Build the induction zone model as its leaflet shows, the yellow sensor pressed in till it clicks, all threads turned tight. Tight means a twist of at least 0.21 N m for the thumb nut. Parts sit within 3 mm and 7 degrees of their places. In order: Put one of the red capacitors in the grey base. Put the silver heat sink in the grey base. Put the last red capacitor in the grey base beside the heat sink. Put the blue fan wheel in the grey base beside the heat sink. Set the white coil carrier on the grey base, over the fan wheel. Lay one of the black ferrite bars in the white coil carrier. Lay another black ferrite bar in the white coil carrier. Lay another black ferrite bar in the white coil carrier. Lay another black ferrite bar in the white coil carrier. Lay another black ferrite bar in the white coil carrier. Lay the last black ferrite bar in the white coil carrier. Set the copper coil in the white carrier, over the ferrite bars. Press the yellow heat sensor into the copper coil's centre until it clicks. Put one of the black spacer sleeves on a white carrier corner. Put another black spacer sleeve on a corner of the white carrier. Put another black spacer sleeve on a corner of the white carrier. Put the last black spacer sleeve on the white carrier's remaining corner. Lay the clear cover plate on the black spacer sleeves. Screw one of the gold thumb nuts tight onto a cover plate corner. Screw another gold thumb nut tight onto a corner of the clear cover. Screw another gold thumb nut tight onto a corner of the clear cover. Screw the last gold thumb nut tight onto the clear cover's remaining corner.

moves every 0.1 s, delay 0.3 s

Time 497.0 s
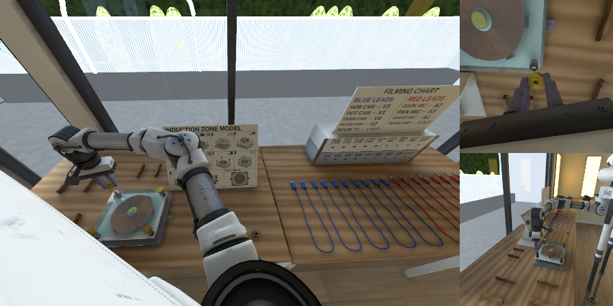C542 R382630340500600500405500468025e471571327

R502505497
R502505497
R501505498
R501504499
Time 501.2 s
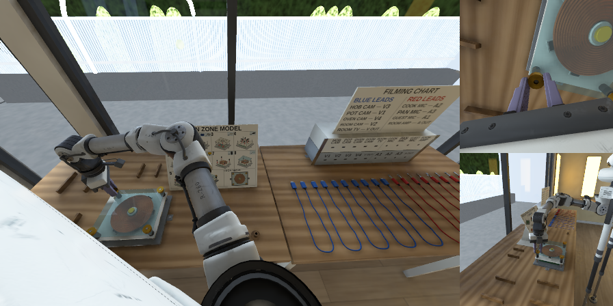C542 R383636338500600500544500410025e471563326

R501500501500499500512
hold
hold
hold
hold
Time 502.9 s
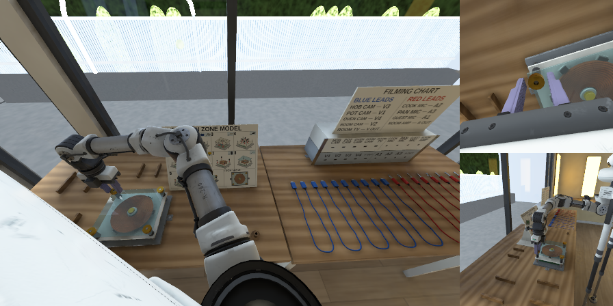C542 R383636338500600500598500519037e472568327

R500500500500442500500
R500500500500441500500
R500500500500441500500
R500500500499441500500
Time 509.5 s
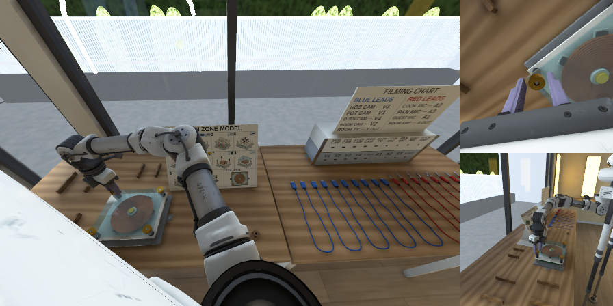C542 R384636338500600500600500493037e472567327

R500500500500441500500
R500500500500441500500
R500500500500441500500
R500500500500441500500
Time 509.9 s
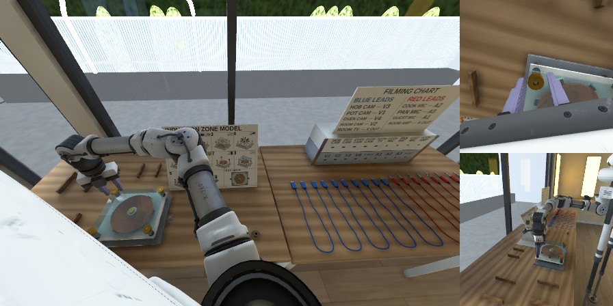C542 R384636338500600500577500564037e472569327

R500500500499442500500
R500500500499442500500
R500500500500441500500
R500500500500441500500
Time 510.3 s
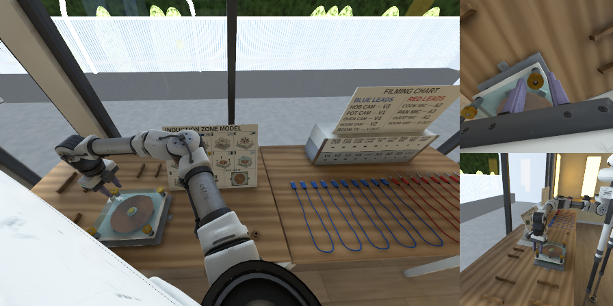C542 R384636338500600500501500600037e472571328

R500500500500441500500
R500500500500441500500
R500500500499441500500
R500500500499441500500
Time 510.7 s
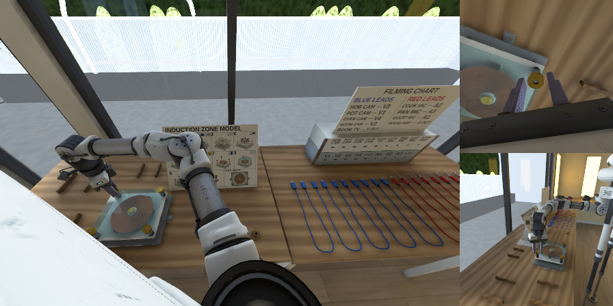C542 R384636339500600500424500565037e473572328

R500500500500441500500
R500500500500441500500
R500500500500441500500
R500500500500443500485
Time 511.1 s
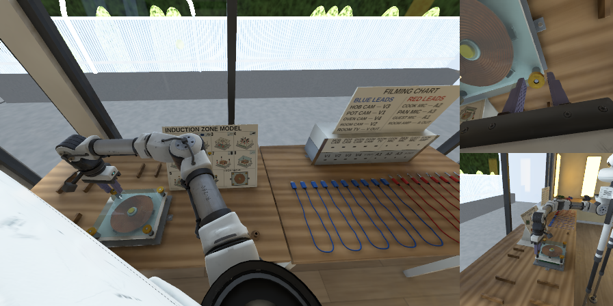C542 R384636339500600500401500483037e473574328

R500500500500461500500
R500500500500484500500
hold
hold
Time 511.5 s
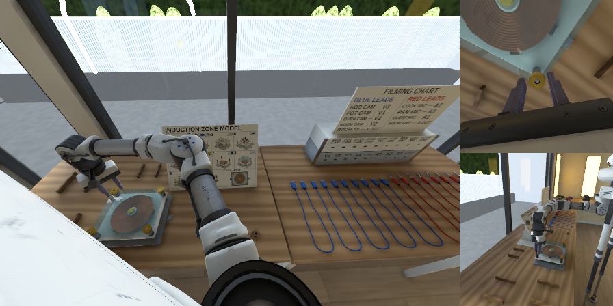C542 R384636339500600500440500420037e473575328

hold
R501500501500501500493
R501500501500519500504
R501500501500543499500
R501500501500557499500
R501500501500560500500
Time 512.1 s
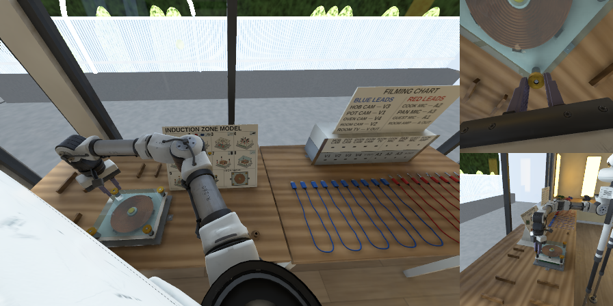C542 R383636338500600500440500420027e473575328

R501500501501560500500
R501501501501560500500
R500501501501559500500
R500501501500559499500
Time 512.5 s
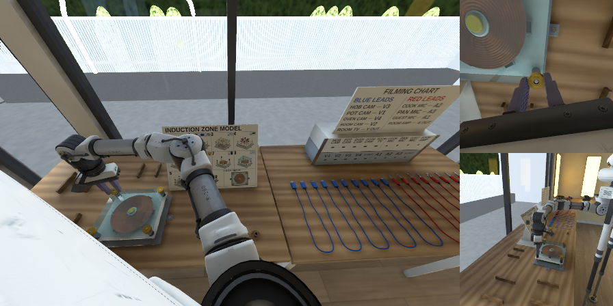C542 R384636338500600500401500488027e473574328

R500501501500559500500
R500501501501559500500
R500500501501559500500
R500500501501559500500
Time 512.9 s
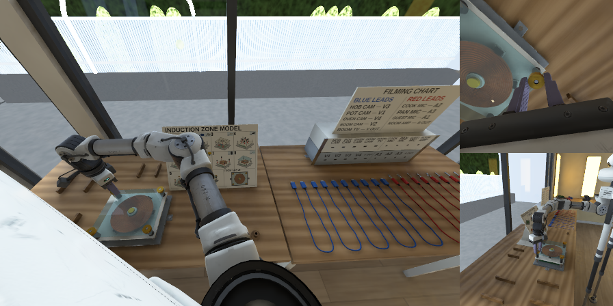C542 R383636338500600500427500569027e473572328

R500500501501559500500
R500500502501560500500
R500500502501560500500
R500500502501559500500
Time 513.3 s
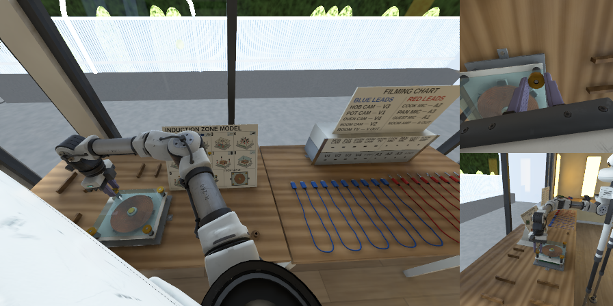C542 R384636338500600500506500600027e472571328

R500500502501559500500
R500500502501559500500
R500500502501559499500
R500500502501559499500
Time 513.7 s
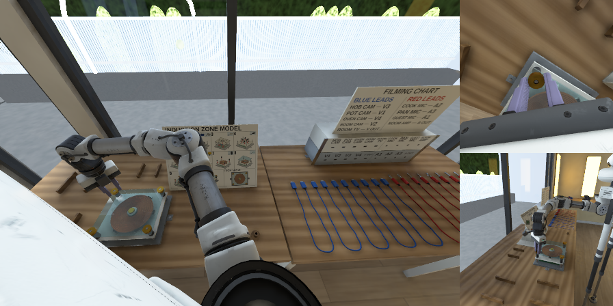C542 R384636338500600499580500560027e472569327

R501500502501559500500
R501500502501559500500
R501500502500559499500
R500500500500557499500
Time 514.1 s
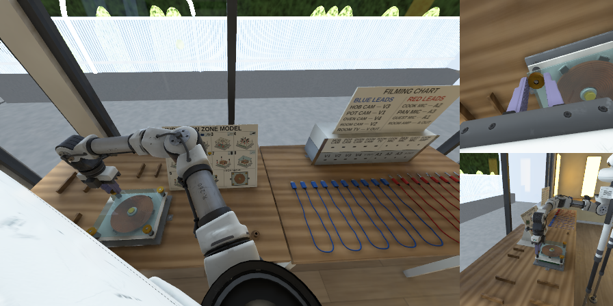C542 R383637338500600500597500477027e472566327

R500500501500539500500
R499500501500517500500
hold
hold
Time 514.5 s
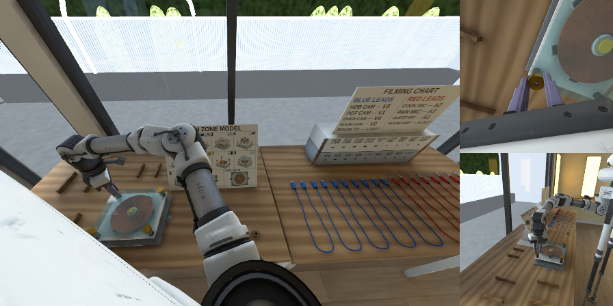C542 R384637338500600500549500413025e472564326

R500500500500500500500
hold
hold
hold
R500500500500499500512
